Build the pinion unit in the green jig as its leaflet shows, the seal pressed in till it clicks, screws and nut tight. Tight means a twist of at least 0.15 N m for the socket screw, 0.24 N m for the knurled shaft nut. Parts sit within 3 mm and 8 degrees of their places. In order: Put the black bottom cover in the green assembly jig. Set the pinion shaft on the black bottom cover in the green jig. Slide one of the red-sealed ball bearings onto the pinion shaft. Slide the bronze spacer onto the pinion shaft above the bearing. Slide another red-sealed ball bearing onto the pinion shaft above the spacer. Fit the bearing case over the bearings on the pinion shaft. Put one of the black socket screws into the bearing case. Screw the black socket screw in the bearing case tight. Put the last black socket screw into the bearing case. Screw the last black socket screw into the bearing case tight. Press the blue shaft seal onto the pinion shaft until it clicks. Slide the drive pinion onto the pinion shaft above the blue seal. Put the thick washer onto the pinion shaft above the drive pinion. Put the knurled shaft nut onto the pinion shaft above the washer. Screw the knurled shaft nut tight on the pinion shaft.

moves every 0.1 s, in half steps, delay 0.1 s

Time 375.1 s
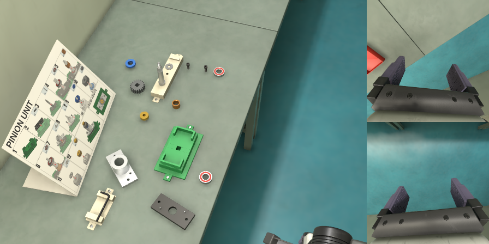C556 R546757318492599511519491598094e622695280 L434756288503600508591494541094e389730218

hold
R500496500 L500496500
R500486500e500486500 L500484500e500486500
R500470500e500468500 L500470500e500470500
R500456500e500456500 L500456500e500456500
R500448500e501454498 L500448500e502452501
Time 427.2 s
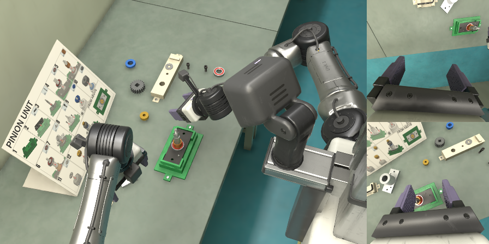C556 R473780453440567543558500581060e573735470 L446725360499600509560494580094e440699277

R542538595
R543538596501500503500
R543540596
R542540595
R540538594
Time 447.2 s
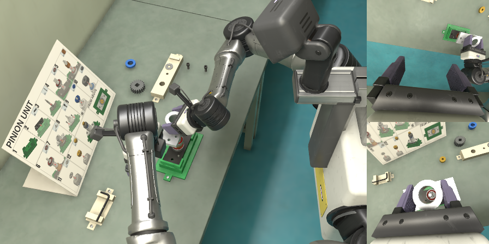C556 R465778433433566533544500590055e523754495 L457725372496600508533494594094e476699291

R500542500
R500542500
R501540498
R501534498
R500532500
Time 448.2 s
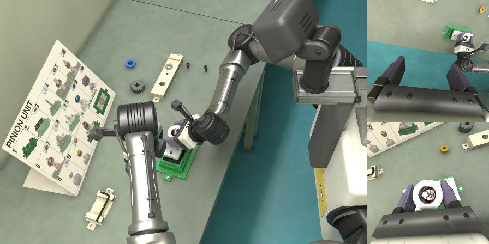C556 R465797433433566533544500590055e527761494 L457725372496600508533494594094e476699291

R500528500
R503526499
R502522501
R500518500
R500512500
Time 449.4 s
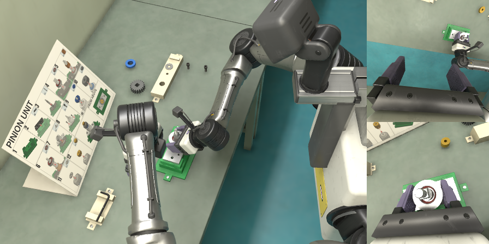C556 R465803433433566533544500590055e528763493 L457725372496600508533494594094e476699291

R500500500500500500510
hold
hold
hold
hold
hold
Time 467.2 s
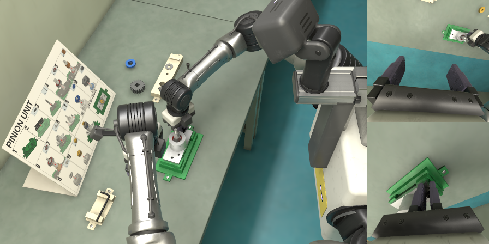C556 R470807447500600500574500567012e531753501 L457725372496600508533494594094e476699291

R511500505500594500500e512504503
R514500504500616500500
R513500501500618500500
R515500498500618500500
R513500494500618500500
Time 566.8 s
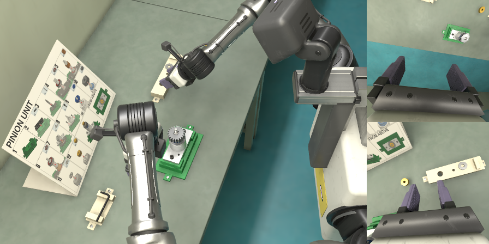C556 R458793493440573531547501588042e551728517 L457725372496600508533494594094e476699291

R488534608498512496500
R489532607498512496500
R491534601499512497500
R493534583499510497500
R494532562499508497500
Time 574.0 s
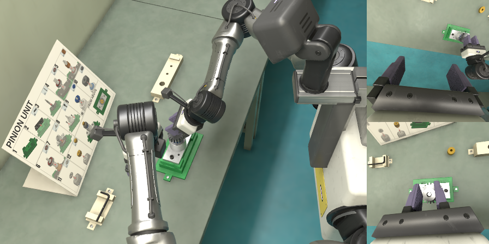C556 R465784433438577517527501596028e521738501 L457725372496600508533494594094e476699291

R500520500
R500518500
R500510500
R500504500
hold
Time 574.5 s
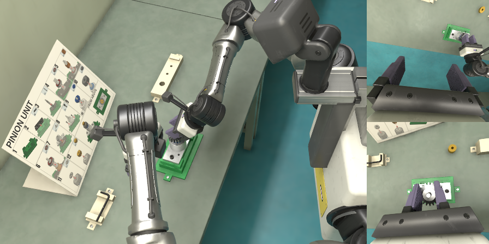C556 R465787433438577517527501596028e521739501 L457725372496600508533494594094e476699291

hold
R500500500500500500512
hold
hold
hold
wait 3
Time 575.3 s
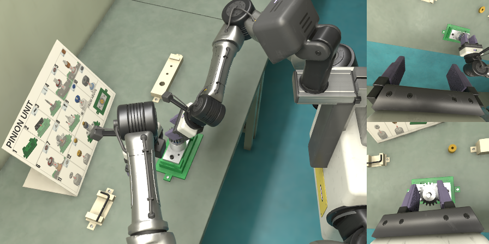C556 R465787433438577517527501596040e521739501 L457725372496600508533494594094e476699291

hold
R500492500499500497500
R500480500499500494500
R497470505498498489500
R491470514496498483510
R480484528496498476500
R471504538494496472500
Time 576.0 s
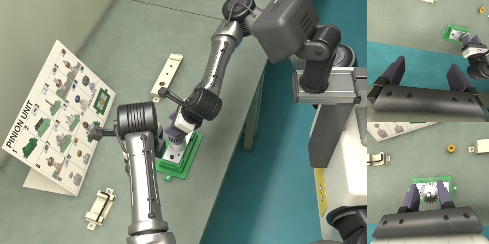C556 R464782434445583514526500597042e521734503 L457725372496600508533494594094e476699291

R461528551492496471500
R453548560494496472500
R447558566494496472500
R448560567494496472500
R448560567492498471500
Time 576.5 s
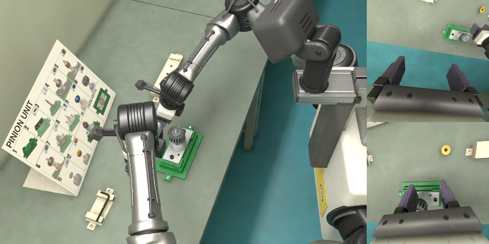C556 R452792449468594508522499597050e522733503 L457725372496600508533494594094e476699291

R449560565494498472500
R451560563494496472500
R455558559494496475500
R466550547495496478500
R474542533497498482500
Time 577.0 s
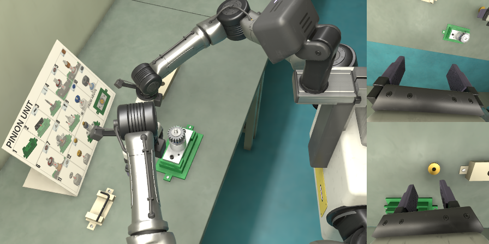C556 R440807465492600501519500598050e514738496 L457725372496600508533494594094e476699291

R485530519498498489500
R495520508499500494500
hold
hold
R497500501
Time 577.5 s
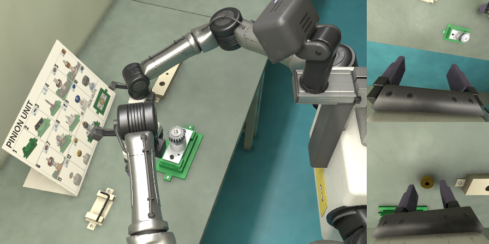C556 R437813469500600499519501598050e511741492 L457725372496600508533494594094e476699291

hold
hold
hold
R498508499
R498520499
R499532497
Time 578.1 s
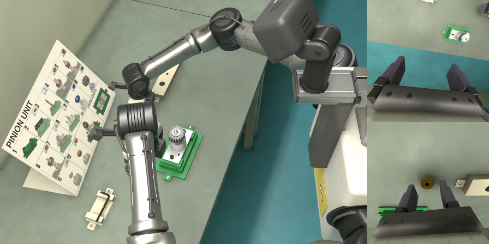C556 R437814469500600500519500598050e511742491 L457725372496600508533494594094e476699291

R501536498
R500530500
R498518499
hold
R500502500
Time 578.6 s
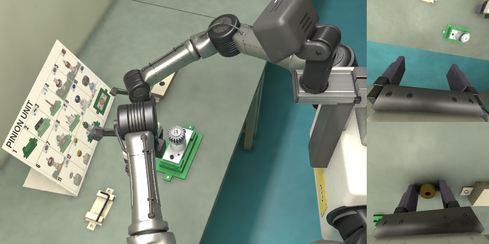C556 R436821468500600500519500598050e510745489 L457725372496600508533494594094e476699291

R502500501501500498460
R502500501501500498460
R500500500500500500460
R500500500500500500460e497492501
R500500500500500500464
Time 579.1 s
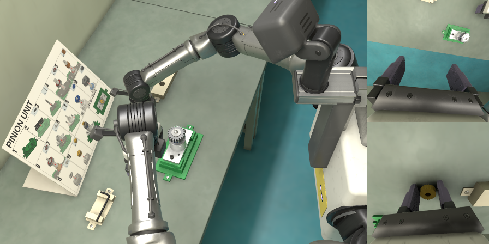C556 R437821468500600500519500598032e510744489 L457725372496600508533494594094e476699291

hold
hold
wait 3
R500490500500496500500
R505476496500492500500
R511456486500484500500
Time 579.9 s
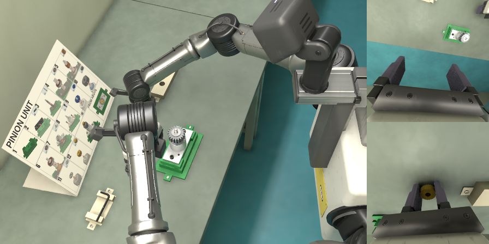C556 R437819468500600500516500599030e510743490 L457725372496600508533494594094e476699291

R523442474500478500500
R537432457500472500500
R547428444498470499500
R555426435498468499500
R557426432499466497500
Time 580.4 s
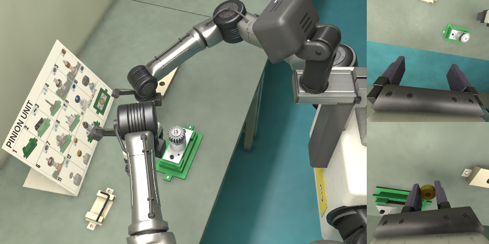C556 R447802457499600500492500600030e515735497 L457725372496600508533494594094e476699291

R557426432501466498500
R557426432499466497500e504464512
R559426433498466499500
R558430435498466499500
R550446439501468498500
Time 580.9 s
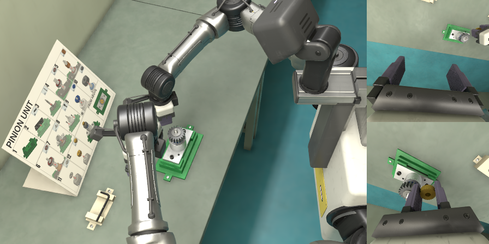C556 R462783440499600500462500593030e516727500 L457725372496600508533494594094e476700291

R541466450501470498500
R527492465498476499500
R516510482498482499500
R507520493501488498500
R502516497500492500500
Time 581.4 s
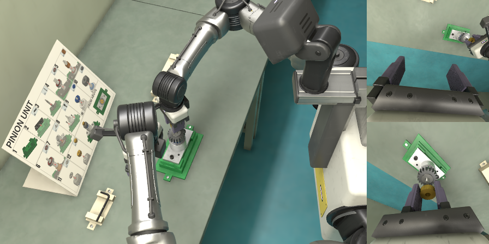C556 R468781432500600500445500583030e514727499 L457725372496600508533494594094e476699291

R500510500
hold
R500500500
hold
hold
hold
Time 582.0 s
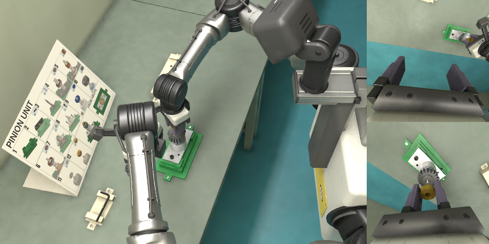C556 R468782432500600500443500582030e514728499 L457725372496600508533494594094e476699291

hold
R498504499
R497506498
R497510498
R497510498
R498510499
R500510500
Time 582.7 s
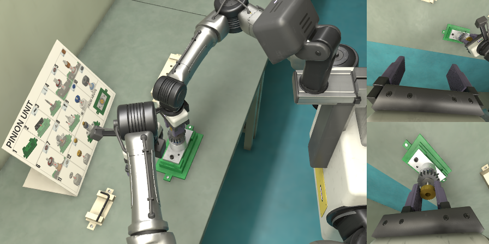C556 R468785431500600500443500582030e514729498 L457725372496600508533494594094e476699291

R501510503
R499512502
R498514499
R498510499
hold
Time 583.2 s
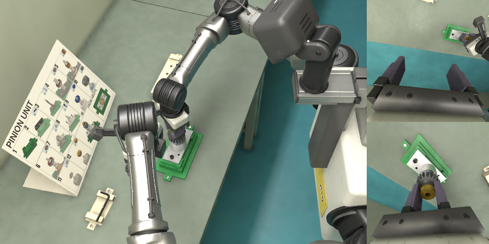C556 R468787432500600500443500582030e514730498 L457725372496600508533494594094e476699291

R498504499
hold
hold
R498504499500546500500
R500504500500594500500
R499504502500618500500
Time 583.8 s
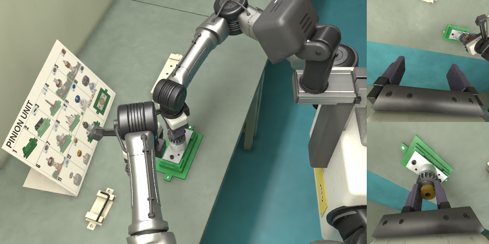C556 R468787432500600500471500596030e514731498 L457725372496600508533494594094e476700291

R499504502500618500500e503508499
R499504502500618500500
R499504502500620500500
R502504501502620501500
R502504501502620501500
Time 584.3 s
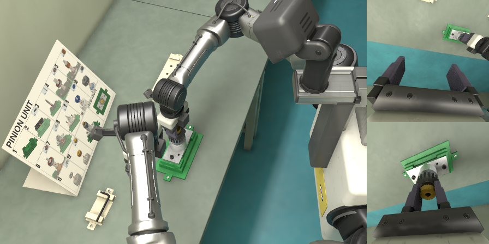C556 R468788432500600500569500572030e515734498 L457725372496600508533494594094e476699291

R502504501500620500500e503508499
R501504503500618500500
R502504501500618500500
R502504501500620500500
R503504499500620500500
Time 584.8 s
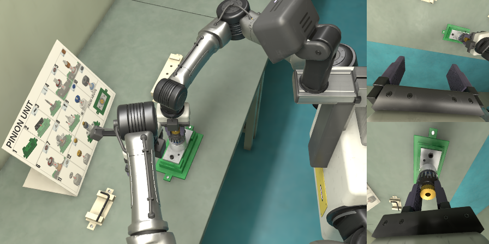C556 R468788432500600500597500476030e516737498 L457725372496600508533494594094e476699291

R503504499500620500500
R503504499500620500500e503510499
R501504498500620500500
R501504498500620500500
R501504498500620500500
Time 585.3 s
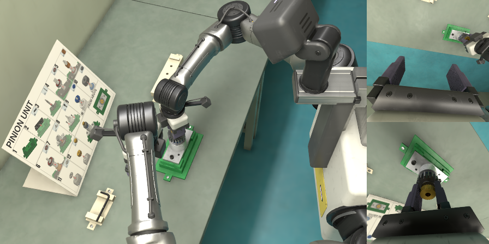C556 R468788432500600500527500404030e517740497 L457725372496600508533494594094e476699291

R501504498500618500500
R501504498500618500500e504512498
R501504498500620500500
R499504497500620500500
R499504497500620500500
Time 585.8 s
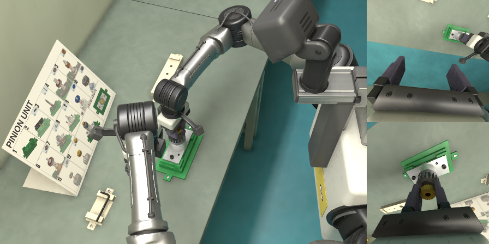C556 R468788432500600500429500429030e518744496 L457725372496600508533494594094e476699291

R499504497500620500500
R498504499500618500500e504514498
R498504499500612500510
R498504499500580500508
hold
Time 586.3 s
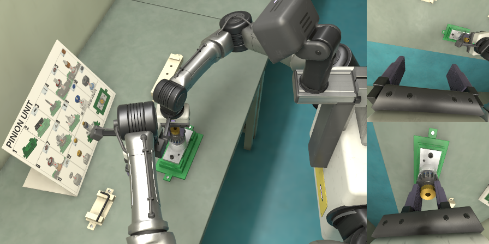C556 R468788432501600500401501516030e518748495 L457725372496600508533494594094e476699291

R501502498499472502500
R503498499499418502500
R502496501500390500500
R502498501500384500500e494478506
R500500500500386500500
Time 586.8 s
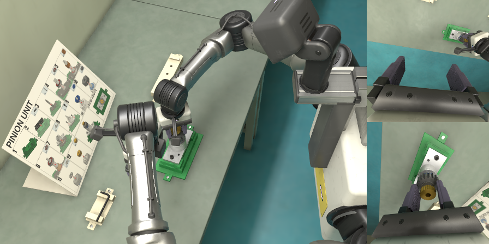C556 R468788431500600500412500453038e518745496 L457725372496600508533494594094e476699291

R502498501500386500500
R502500501500384500500
R501500503500384500500
R501500503500384500500e498480506
R499500502500384500500
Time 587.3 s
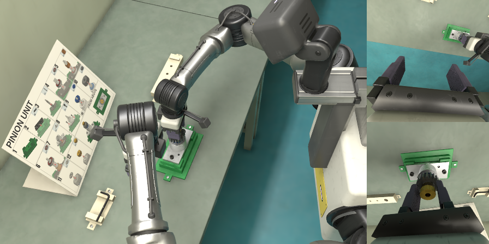C556 R468788432500600500495500400038e517741497 L457725372496600508533494594094e476699291

R499500502500386500500
R499500502500386500500
R499500502500384500500
R499500502500384500500
R499500502500386500500e496484502
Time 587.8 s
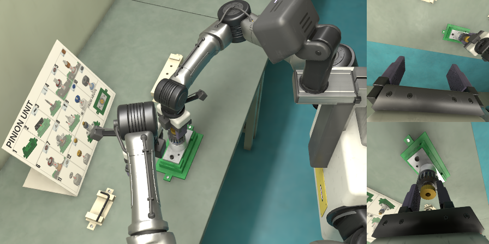C556 R468788432500600500583500445038e517738498 L457725372496600508533494594094e476699291

R499500502500386500500
R497498501500384500500
R498500499500384500500
R498500499500384500500
R498500499500384500500e494486498
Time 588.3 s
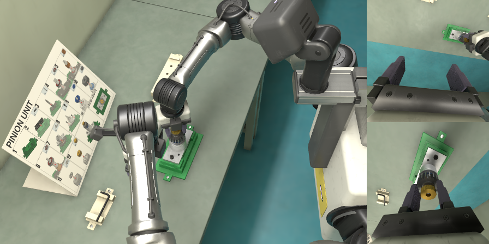C556 R468788432500600500590500543038e516735498 L457725372496600508533494594094e476699291

R499500497500386500500
R499500497500384500500
R501500498500384500500
R498500499500384500500
R498500499500386500500e494484498
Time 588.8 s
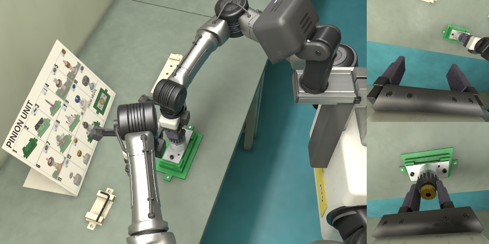C556 R468788432500600500509500600038e515732498 L457725372496600508533494594094e476699291

R499500497500392500462
R501498498500422500500
R502500501500460500500
R502500501500486500500
R500500500500496500500
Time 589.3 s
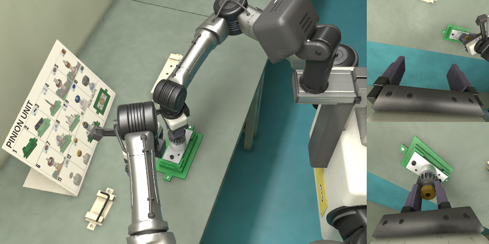C556 R468787432500600500453500588031e514730498 L457725372496600508533494594094e476699291

hold
hold
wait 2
R502502501500546500500
R501502503500592500500
R501502503500614500500
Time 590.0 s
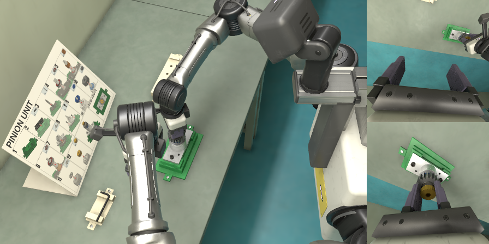C556 R467788432500600500482500598031e514731498 L457725372496600508533494594094e476699291

R501502503500616500500
R502502501500616500500e503504502
R502502501500614500500
R502502501500614500500
R503502499500616500500
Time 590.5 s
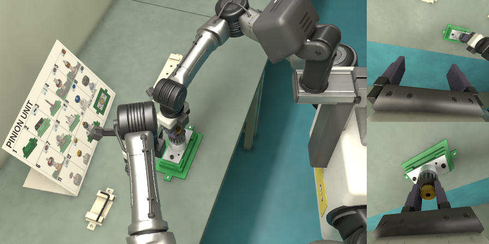C556 R468788432500600500575500566031e515734498 L457725372496600508533494594094e476699291

R503502499500616500500
R501502498500616500500
R501502498500616500500e501508498
R501502498500614500500
R501502498500614500500
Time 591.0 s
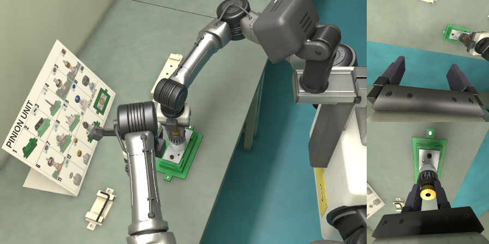C556 R468788432500600500595500469031e516736498 L457725372496600508533494594094e476699291

R501502498500616500500
R501502498500616500500
R501502498500616500500
R499502497500616500500e501510498
R499502497500616500500
